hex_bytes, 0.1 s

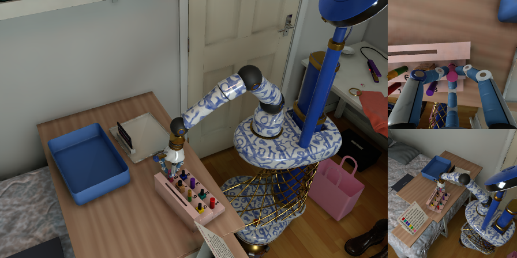R -82 1210 992, -16 98 -11, -11 10 99, 15, tips 0 -16 145, 13 8 145, -13 8 145. Base. Camera 1326, 1 69 72, 100 -2 0

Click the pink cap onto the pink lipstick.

7F6809811800800800FF8800800800800800800800800800800800800
